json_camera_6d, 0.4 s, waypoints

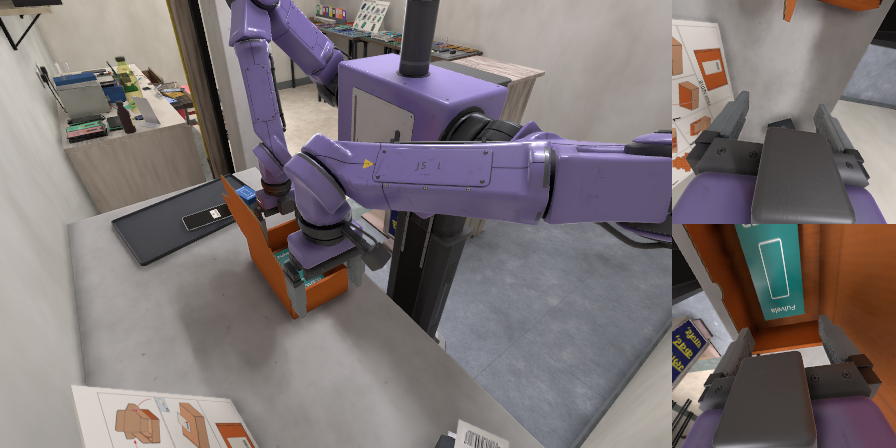R -138 14 860, -1 78 63, -82 36 -45, 94. L -12 105 525, 1 79 62, 82 -36 44, 94. Base. Camera 1465, 0 -78 -63
{"right": {"position": [-0.138, 0.014, 0.860], "rotation": [0.576, 0.518, -0.633, -0.818, 0.356, -0.453], "gripper": 0.094}, "left": {"position": [-0.012, 0.105, 0.525], "rotation": [-0.572, -0.501, 0.650, 0.820, -0.361, 0.443], "gripper": 0.094}, "base": [0.000, 0.000, 0.000]}

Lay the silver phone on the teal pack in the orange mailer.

{"right": {"position": [-0.242, -0.085, 0.953], "rotation": [0.484, 0.553, -0.678, -0.875, 0.302, -0.379], "gripper": 0.094}, "left": {"position": [-0.013, 0.105, 0.526], "rotation": [-0.572, -0.500, 0.650, 0.820, -0.361, 0.444], "gripper": 0.094}, "base": [0.000, 0.000, 0.000]}
